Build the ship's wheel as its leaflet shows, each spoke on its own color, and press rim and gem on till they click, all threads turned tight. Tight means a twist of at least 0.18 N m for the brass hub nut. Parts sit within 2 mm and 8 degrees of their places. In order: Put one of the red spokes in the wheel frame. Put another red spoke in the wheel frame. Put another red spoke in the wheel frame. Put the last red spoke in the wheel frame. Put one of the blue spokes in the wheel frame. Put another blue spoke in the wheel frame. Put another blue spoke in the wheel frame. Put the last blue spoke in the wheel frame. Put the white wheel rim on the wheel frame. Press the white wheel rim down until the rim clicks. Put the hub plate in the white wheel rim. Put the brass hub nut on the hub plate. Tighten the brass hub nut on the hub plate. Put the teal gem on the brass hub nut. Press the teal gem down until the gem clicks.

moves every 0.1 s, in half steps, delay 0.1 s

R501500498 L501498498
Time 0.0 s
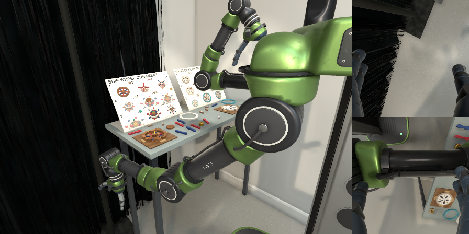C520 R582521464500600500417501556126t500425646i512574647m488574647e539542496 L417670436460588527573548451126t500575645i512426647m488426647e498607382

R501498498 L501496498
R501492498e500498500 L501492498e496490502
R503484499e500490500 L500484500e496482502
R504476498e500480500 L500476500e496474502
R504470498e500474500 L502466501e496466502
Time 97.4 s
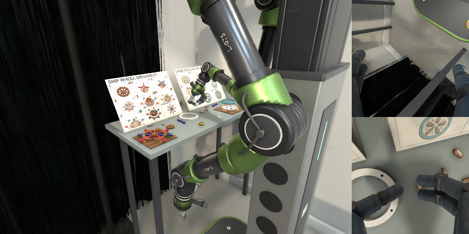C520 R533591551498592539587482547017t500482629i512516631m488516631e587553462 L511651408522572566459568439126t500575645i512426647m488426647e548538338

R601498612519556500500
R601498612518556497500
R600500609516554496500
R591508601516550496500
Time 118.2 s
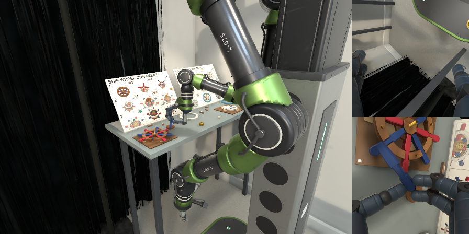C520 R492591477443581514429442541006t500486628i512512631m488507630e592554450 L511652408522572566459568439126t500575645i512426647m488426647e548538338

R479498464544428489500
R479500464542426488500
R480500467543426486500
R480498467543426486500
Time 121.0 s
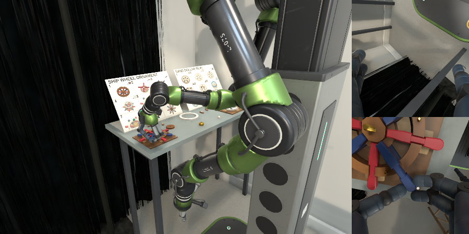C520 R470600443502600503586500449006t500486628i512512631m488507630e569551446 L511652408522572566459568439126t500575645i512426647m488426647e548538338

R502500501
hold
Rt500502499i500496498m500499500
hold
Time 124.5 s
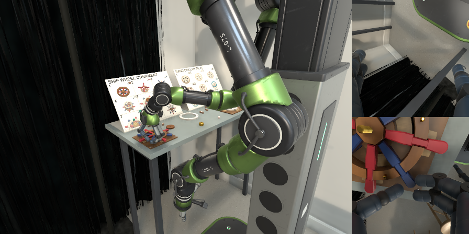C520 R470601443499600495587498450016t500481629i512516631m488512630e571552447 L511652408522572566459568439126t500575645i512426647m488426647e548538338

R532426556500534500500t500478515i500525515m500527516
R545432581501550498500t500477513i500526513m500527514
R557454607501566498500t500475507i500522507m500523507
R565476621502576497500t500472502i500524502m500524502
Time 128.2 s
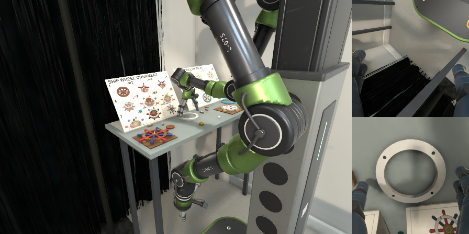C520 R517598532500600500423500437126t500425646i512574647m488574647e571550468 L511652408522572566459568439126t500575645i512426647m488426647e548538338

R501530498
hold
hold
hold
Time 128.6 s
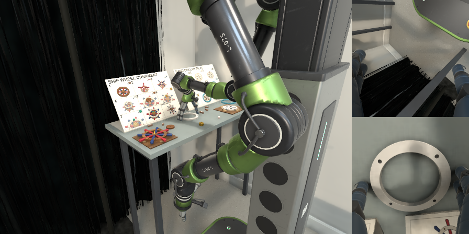C520 R517603532500600500423500437126t500424645i512574647m488574647e571550468 L511652408522572566459568439126t500575645i512426647m488426647e548538338

hold
Rt500506500i500495500m500494500
hold
Ri500495500m500495500
Rt500506500i500495500m500495500
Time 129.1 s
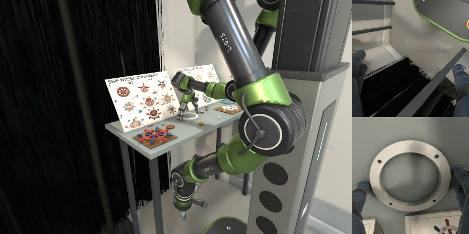C520 R517603532500600500423500437126t500428645i512572646m488571647e571550468 L511652408522572566459568439126t500575645i512426647m488426647e548538338

R503502499t500506500i500494500m500495500
Rt500506500i500494500m500494500
R503502499500502500500t500507501i500493501m500494501
Rt500502501i500493501m500493501
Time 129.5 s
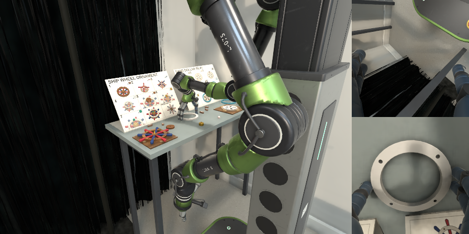C520 R517603532499600500423500437117t500433645i512567646m488567646e571550468 L511652408522572566459568439126t500575645i512426647m488426647e548538338

Rt500505502i500495502m500495502
Rt500511502i500491502m500492502
Rt500517503i500488503m500488503
Rt500518503i500487503m500487503
Ri500486503
hold
Rt500516502
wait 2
R501494498
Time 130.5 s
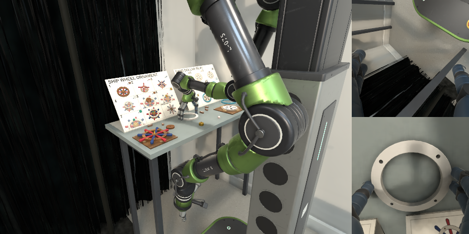C520 R517603532499600500422500437114t500435645i512566646m488566646e571550468 L511652408522572566459568439126t500575645i512426647m488426647e548538338

R501482498
R500464500
R499448497500498500500
R494434487500494500500
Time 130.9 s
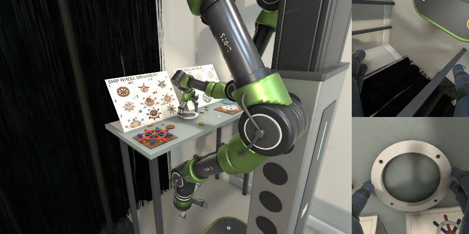C520 R517600532500600500422500437113t500436645i512566646m488566646e571550468 L511652408522572566459568439126t500575645i512426647m488426647e548538338

R486428473500486500500
R469442451500474500500
R454462428500464500500
R440482406500452500500
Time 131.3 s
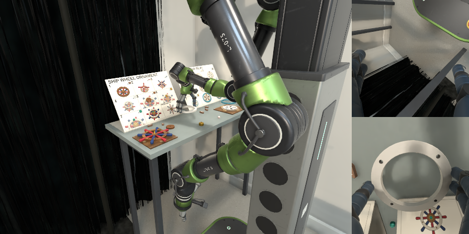C520 R514589527499600500428500430113t500436645i512566646m488566646e570550467 L511652408522572566459568439126t500575645i512426647m488426647e548538338

R432492392500446500500
R427498384500442500500
R424500382500440500500
R422500381497438501500
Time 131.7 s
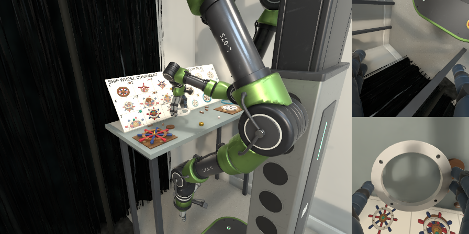C520 R502588510500600500453500412113t500436645i512566646m488566646e571551461 L511652408522572566459568439126t500575645i512426647m488426647e548538338

R423500379497438501500
R425500380497438501500
R425500380499438502500
R424498382499438502500
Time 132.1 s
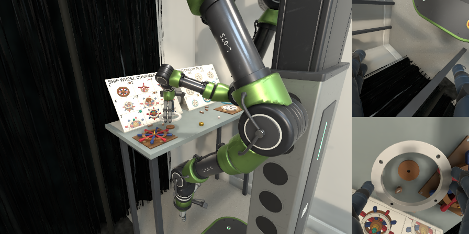C520 R489588490500600500488500401113t500436645i512566646m488566646e569551456 L511652408522572566459568439126t500575645i512426647m488426647e548538338

R425500383499440502500
R433510394499448502500
R444524411499456502500
R460534439499468502500
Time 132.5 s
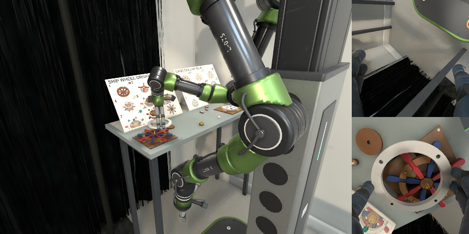C520 R477589471501600500521500402113t500436645i512566646m488566646e565550451 L511652408522572566459568439126t500575645i512426647m488426647e548538338

R475538460499478502500
R489528479
R496516491
hold
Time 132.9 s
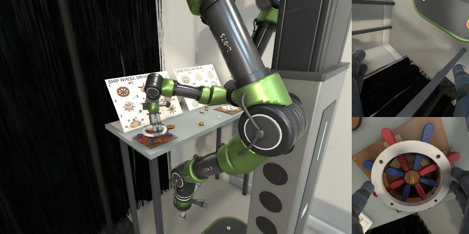C520 R472594464500600500533500406113t500436645i512566646m488566646e563549449 L511652408522572566459568439126t500575645i512426647m488426647e548538338

hold
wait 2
R502502501499500502500
R502504501
R502508501
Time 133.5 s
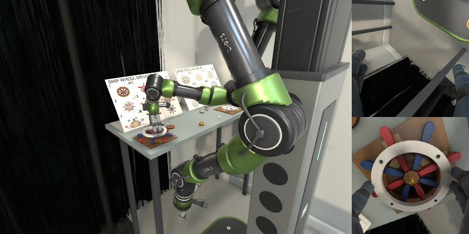C520 R472595464500600499533500406113t500436645i512566646m488566646e563549449 L511652408522572566459568439126t500575645i512426647m488426647e548538338

R502510501
R502510501
R502508501
hold
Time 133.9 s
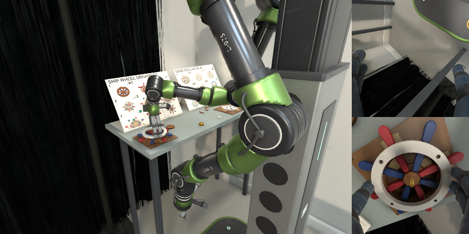C520 R472597464499600499533499406113t500436645i512566646m488566646e564550449 L511652408522572566459568439126t500575645i512426647m488426647e548538338

hold
hold
R503498499t500512502i500489502m500490502
R503496499t500504501i500496501m500497501
R502492501t500499500i500501500m500501500
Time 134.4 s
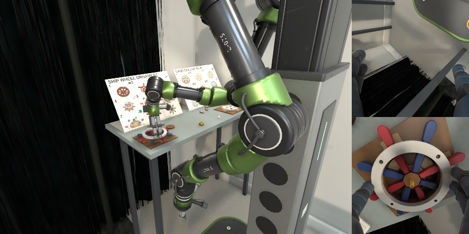C520 R472597464499600499533499406114t500435645i512566646m488567646e564550449 L511652408522572566459568439126t500575645i512426647m488426647e548538338

R502488501t500498500i500502500m500502500
R502480501t500497500i500503500m500503500
R503476499t500496500i500504500m500504500
R501480498t500495500i500502500m500502500
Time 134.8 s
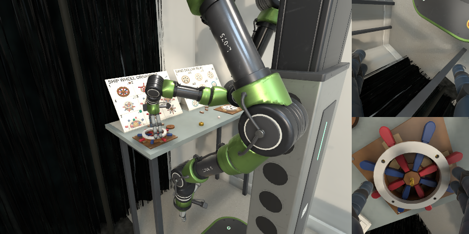C520 R472595464499600499533499406120t500432645i512570646m488570646e564550449 L511652408522572566459568439126t500575645i512426647m488426647e548538338

Rt500497500m500499500
R500496500t500499501i500499501
hold
hold
Ri500499500
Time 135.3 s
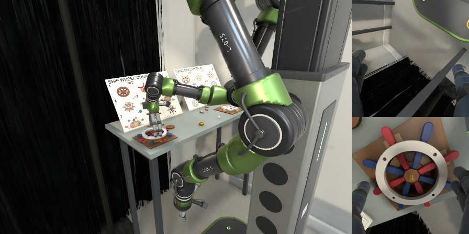C520 R472593464499600499533499406124t500429646i512571647m488570646e563549449 L511652408522572566459568439126t500575645i512426647m488426647e548538338

Rt500508500i500491500m500491500
Rt500512500i500488500m500487500
Rt500511500i500489500m500488500
Rt500510500i500490500m500495500
Rt500504499i500496499m500494500
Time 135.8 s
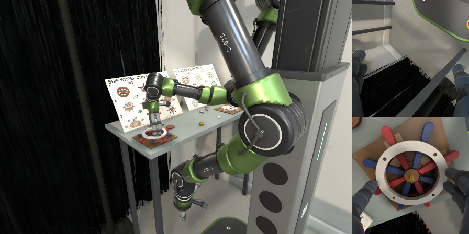C520 R472593464499600499533499406100t500440646i512558647m488557646e563549449 L511652408522572566459568439126t500575645i512426647m488426647e548538338

Rt500504500i500496500m500496500
hold
Rt500511501i500491501m500492501
Rt500503500i500497500m500497500
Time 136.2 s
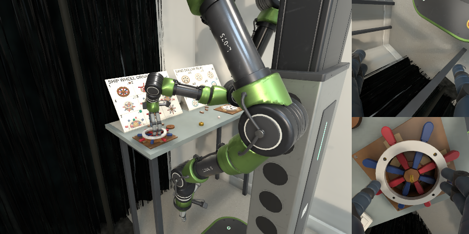C520 R472593464499600499533499406090t500446646i512553647m488553646e563549449 L511652408522572566459568439126t500575645i512426647m488426647e548538338

Rt500499500i500501500m500501500
hold
hold
hold
hold
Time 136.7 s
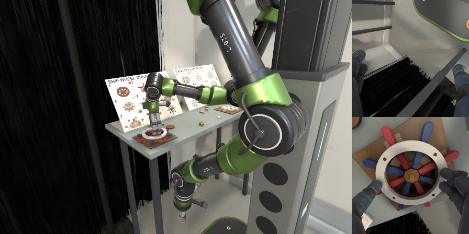C520 R472593464499600499533499406088t500447646i512552647m488552647e563549449 L511652408522572566459568439126t500575645i512426647m488426647e548538338

R502504497
R503510495
R503518495
R502522497
R503528499m500499500
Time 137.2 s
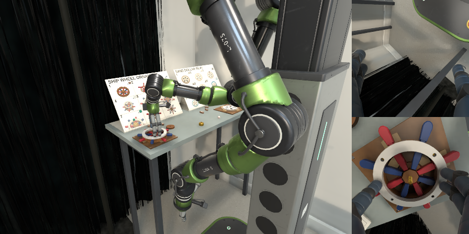C520 R472595464499600499533500406089t500447646i512552647m488552647e563550449 L511651408522572566459568439126t500575645i512426647m488426647e548538338

R503536499t500504500i500497500m500497500
R503536499498502499500t500507500i500494500m500494500
Rt500506500i500496501m500496501
Rt500505501m500497501
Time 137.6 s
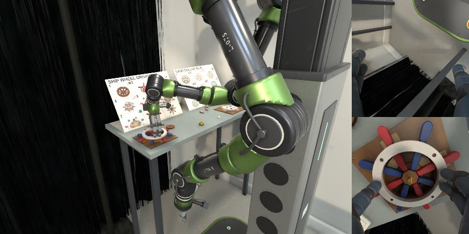C520 R472595464499600499533500406089t500446645i512552645m488552646e563549449 L511651407521572566459568439126t500575645i512426647m488426647e548538338

Rt500504501i500498501m500498501
Rt500503501
Ri500498501m500499501
R503526499t500512501i500491501m500490501
R503510499t500524499i500481501m500480500
R503490499t500537495i500471499m500471498
R502468501t500539493i500469497m500469496
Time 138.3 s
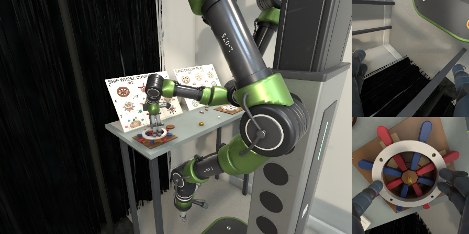C520 R472595463499600499533499406072t500455645i512546646m488543646e563549449 L511652407521572566459568439126t500575645i512426647m488426647e548538338

R504452509t500531490i500468494m500472494
R512446519502502501500t500486504i500506501m500508502
R525458536500504500500i500514503
R525476536500506500500
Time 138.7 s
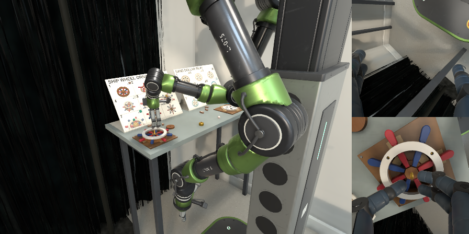C520 R473588465499600499532499405027t500479642i512524644m488523645e563549449 L511651407522572566459568439126t500575645i512426647m488426647e548538338

R517490526500504500500i500507501
hold
hold
hold
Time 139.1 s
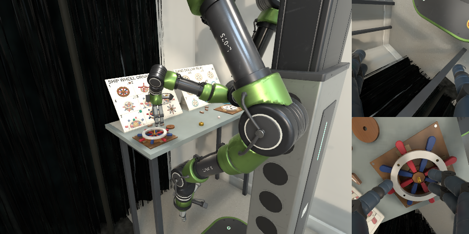C520 R475586469500600499530499405053t500464645i512534646m488535646e565550451 L511651408522572566459568439126t500575645i512426647m488426647e548538338

R507500509500502500500
R515500521
R526500541500506500500
R537500559500508500500
R547504577502510501500
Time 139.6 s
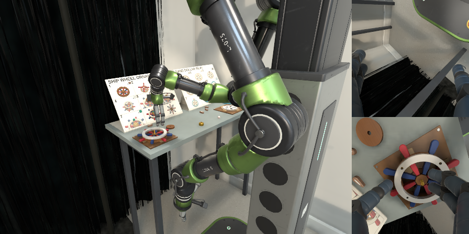C520 R477586472500600499529499404053t500464645i512535646m488535646e566550451 L511651408522572566459568439126t500575645i512426647m488426647e548538338

R554510586503512499500
R551524582503512499500
R544540571501510498500
R532544552
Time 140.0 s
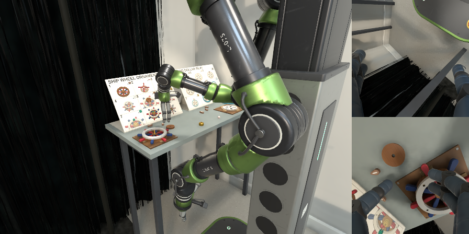C520 R485588486500600500523500403053t500464645i512535646m488535646e572552454 L511651408522572566459568439126t500575645i512426647m488426647e548538338

R523538532503504499500
R513522517
R506510506502502501500
hold
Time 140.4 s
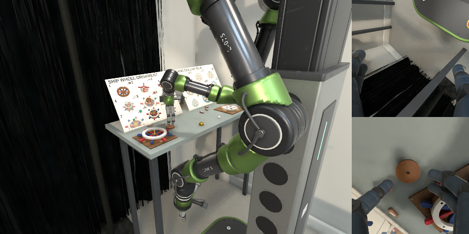C520 R490594492500600500520500402053t500464645i512535646m488535646e575552454 L511651408522572566459568439126t500575645i512426647m488426647e548538338

hold
hold
R502510501
R502520504
R502530504
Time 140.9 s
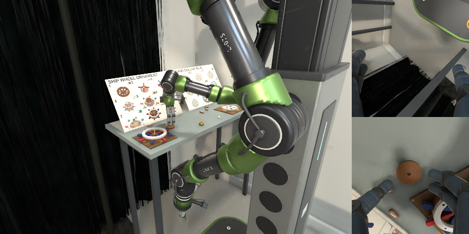C520 R490595493500600500519500402053t500464645i512535646m488535646e575553454 L511652408522572566459568439126t500575645i512426647m488426647e548538338

R503532502
R502528501
R503522499
hold
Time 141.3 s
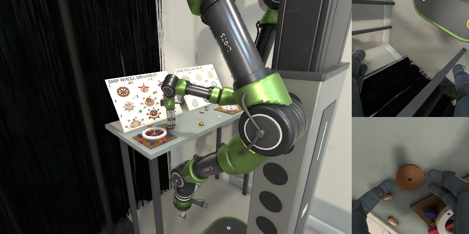C520 R490600493500600500519500402053t500464645i512535646m488535646e576553454 L511652408522572566459568439126t500575645i512426647m488426647e548538338

hold
hold
hold
Rt500505500i500495500m500495500
hold
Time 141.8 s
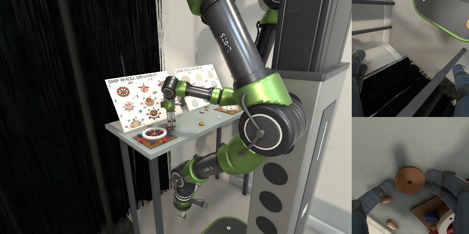C520 R490602493500600500519500402053t500464645i512535646m488535646e576553454 L511652408522572566459568439126t500575645i512426647m488426647e548538338

Rt500505500i500495500m500495500
Rt500505500i500495500m500495500
Rt500505500i500495500m500495500
Rt500505500i500495500m500495500
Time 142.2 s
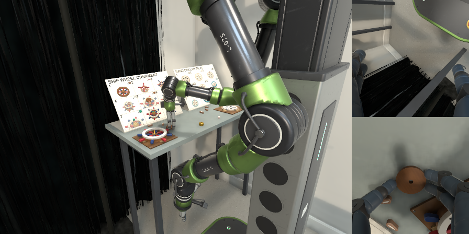C520 R490602493500600500519500402041t500471645i512529646m488528646e576553454 L511652408522572566459568439126t500575645i512426647m488426647e548538338

Rt500501500i500499500m500499500
Rt500505498i500496499m500496499
hold
Rt500506499i500495499m500495499
Ri500495499
hold
Rt500503500i500496500m500497500
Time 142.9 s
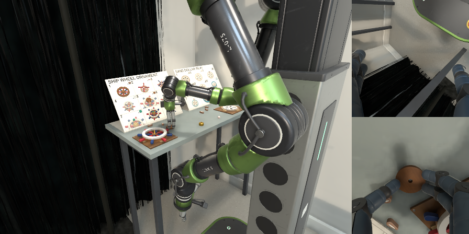C520 R490601493500600500519500402031t500477644i512525646m488524646e576553454 L511652408522572566459568439126t500575645i512426647m488426647e548538338

Rt500504499i500496499m500496499
Rt500505499i500495499m500495499
R502500501t500506499i500494499
R502498501m500494499
R502492501t500507498i500494499
R500484500500498500500t500508497i500493498m500493498
R496468491500492500500
R489452479500482500500t500510497i500492498m500492498
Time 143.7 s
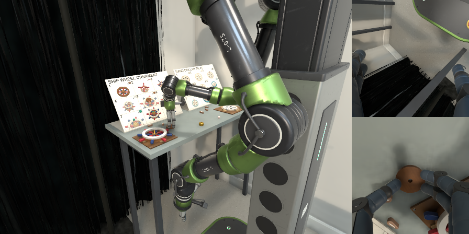C520 R490600493500600500520500402028t500478645i512523646m488523646e576553454 L511652408522572566459568439126t500575645i512426647m488426647e548538338

R477434461500466500500
R468424444500452500500t500512496i500490497m500490497
R457436428500436500500
R452458417500426500500t500513496i500489497m500489497
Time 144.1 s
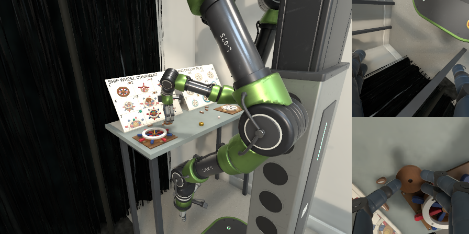C520 R487591488500600500535500406028t500478644i512523646m488523646e575553454 L511652408522572566459568439126t500575645i512426647m488426647e548538338

R448478411500420500500t500514495i500488496m500488496
R448492411500420500500
R453506418499428502500t500516494i500487496m500487496
R461518432499440502500
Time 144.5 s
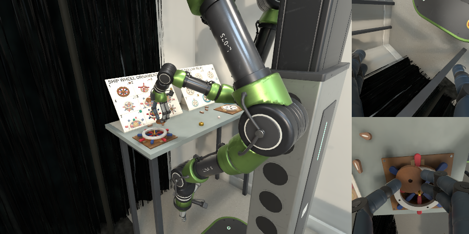C520 R478585474501600501572500431028t500478644i512523646m488523646e573552452 L511652408522572566459568439126t500575645i512426647m488426647e548538338

R473524451499458502500
R483524469499472502500
R490516485
R497510493
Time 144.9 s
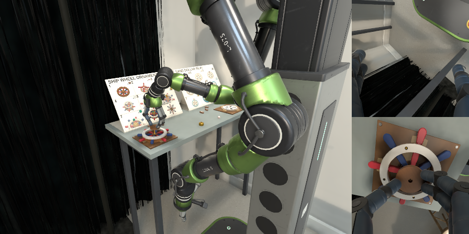C520 R472589464500600501589500454028t500478644i512523646m488523646e572552451 L511652408522572566459568439126t500575645i512426647m488426647e548538338

hold
hold
hold
R502500501498500499500
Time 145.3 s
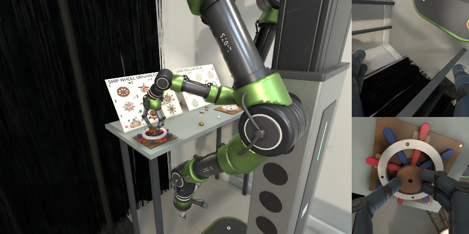C520 R472590464500600500590500456028t500478644i512523646m488523646e572552451 L511652408522572566459568439126t500575645i512426647m488426647e548538338

R502504501
R502508501
R503512499
hold
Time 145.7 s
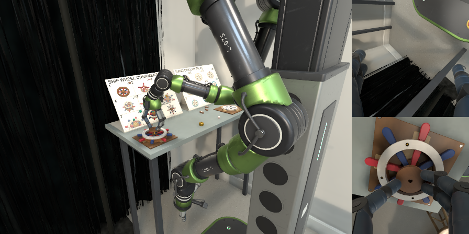C520 R472591464500600500590499456028t500478644i512523646m488523646e572552451 L511652408522572566459568439126t500575645i512426647m488426647e548538338

hold
hold
R500500500
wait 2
R502510501
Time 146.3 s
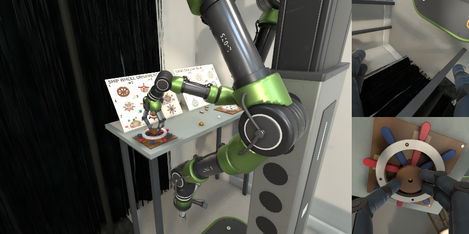C520 R472592464500600500590499456028t500478644i512523646m488523646e572552451 L511652408522572566459568439126t500575645i512426647m488426647e548538338

R502520501
R503524499
R501518498
R500512500
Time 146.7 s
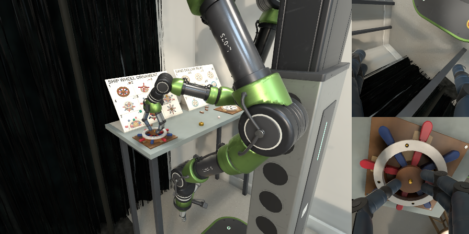C520 R472595464500600499590499456028t500478644i512523646m488523646e572552451 L511652408522572566459568439126t500575645i512426647m488426647e548538338

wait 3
R502500501t500513495i500489496m500489496
R502498501t500499499i500501499m500501499
R502494501t500483501i500515500m500516500
R503488499t500477502i500520501m500521501
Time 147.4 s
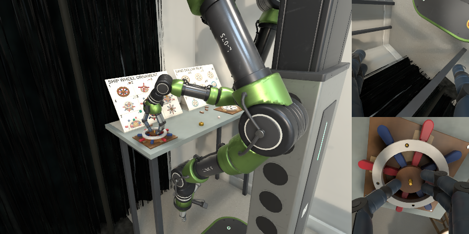C520 R472596464500600499590499456029t500477644i512523646m488523646e572552451 L511652408522572566459568439126t500575645i512426647m488426647e548538338

R503474499t500480501i500518501
R503458499500502500500t500490500m500509500
R505446508499510497500
R512444519498522496500
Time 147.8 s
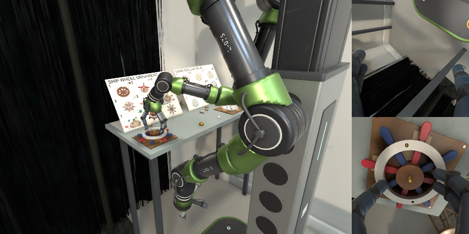C520 R472592464500600500590499456070t500456646i512543647m488543647e572552451 L511652408522572566459568439126t500575645i512426647m488426647e548538338

R522458534497542493500
R531476549493560491500
R541490564492578490500
R549496574488590488500
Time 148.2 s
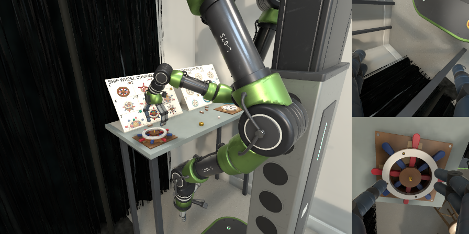C520 R475585468503600497579496439072t500455646i512544647m488544647e570551452 L511652408522572566459568439126t500575645i512426647m488426647e548538338

R552498580487598490500
R553498583486602492500
R555500584484602495500
R556500582484602500500
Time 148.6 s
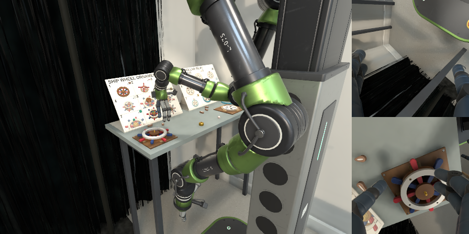C520 R483584481504599487536487408072t500455646i512544647m488544647e568551455 L511652408522572566459568439126t500575645i512426647m488426647e548538338

R558500582484602507500
R558500582486600515500
R558500582488600521500
R558500579487600525500
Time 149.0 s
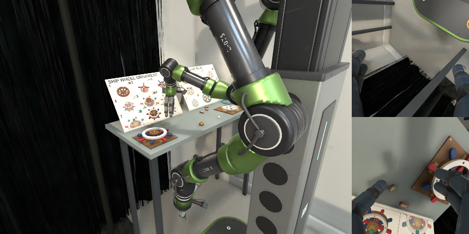C520 R492585494490597479479477405072t500455646i512544647m488544647e570551459 L511652408522572566459568439126t500575645i512426647m488426647e548538338

R559500577486600527500
R559500577486598527500
R559500577486598527500
R559500577486598527500
